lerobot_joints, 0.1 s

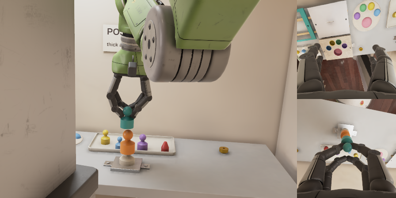R joints -29 -26 62 74 134 130 53, 413 -5 920, 9 8 -99, -34 94 4, 12, tips 18 -11 146, 18 17 146, -18 5 143, -18 -5 143. L joints 25 -39 89 65 62 -151 127, 387 344 987, 0 0 -100, 0 -100 0, 126, tips 18 74 147, 18 -74 147, -18 -74 147, -18 74 147. Torso joints 775. Base. Camera -271 -229 1115, 94 24 -23, 26 -97 4
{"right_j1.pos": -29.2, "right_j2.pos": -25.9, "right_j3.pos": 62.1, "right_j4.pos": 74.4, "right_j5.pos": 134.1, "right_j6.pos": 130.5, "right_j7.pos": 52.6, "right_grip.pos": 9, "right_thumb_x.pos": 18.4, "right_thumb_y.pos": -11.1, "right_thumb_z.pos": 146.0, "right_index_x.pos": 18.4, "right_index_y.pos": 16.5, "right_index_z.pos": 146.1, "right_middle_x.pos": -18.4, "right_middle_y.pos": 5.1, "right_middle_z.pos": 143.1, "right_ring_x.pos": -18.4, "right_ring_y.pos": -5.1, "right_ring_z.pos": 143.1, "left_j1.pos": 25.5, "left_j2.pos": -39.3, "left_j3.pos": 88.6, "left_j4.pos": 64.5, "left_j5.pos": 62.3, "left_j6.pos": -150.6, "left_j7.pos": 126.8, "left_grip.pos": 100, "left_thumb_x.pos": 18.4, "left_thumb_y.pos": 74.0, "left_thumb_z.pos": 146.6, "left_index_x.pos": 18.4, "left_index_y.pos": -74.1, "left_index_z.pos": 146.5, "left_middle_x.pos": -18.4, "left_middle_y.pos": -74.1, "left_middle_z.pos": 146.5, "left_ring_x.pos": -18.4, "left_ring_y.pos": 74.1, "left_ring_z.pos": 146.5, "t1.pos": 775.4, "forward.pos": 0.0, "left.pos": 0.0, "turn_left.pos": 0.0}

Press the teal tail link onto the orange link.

{"right_j1.pos": -29.1, "right_j2.pos": -25.8, "right_j3.pos": 62.1, "right_j4.pos": 74.4, "right_j5.pos": 134.2, "right_j6.pos": 130.4, "right_j7.pos": 52.5, "right_grip.pos": 0, "right_thumb_x.pos": 18.4, "right_thumb_y.pos": 9.6, "right_thumb_z.pos": 135.1, "right_index_x.pos": 18.4, "right_index_y.pos": -13.4, "right_index_z.pos": 130.4, "right_middle_x.pos": -18.4, "right_middle_y.pos": -15.7, "right_middle_z.pos": 130.5, "right_ring_x.pos": -18.4, "right_ring_y.pos": 15.7, "right_ring_z.pos": 130.5, "left_j1.pos": 25.5, "left_j2.pos": -39.2, "left_j3.pos": 88.6, "left_j4.pos": 64.4, "left_j5.pos": 62.2, "left_j6.pos": -150.5, "left_j7.pos": 126.8, "left_grip.pos": 100, "left_thumb_x.pos": 18.4, "left_thumb_y.pos": 74.0, "left_thumb_z.pos": 146.6, "left_index_x.pos": 18.4, "left_index_y.pos": -74.1, "left_index_z.pos": 146.5, "left_middle_x.pos": -18.4, "left_middle_y.pos": -74.1, "left_middle_z.pos": 146.5, "left_ring_x.pos": -18.4, "left_ring_y.pos": 74.1, "left_ring_z.pos": 146.5, "t1.pos": 775.4, "forward.pos": 0.0, "left.pos": 0.0, "turn_left.pos": 0.0}
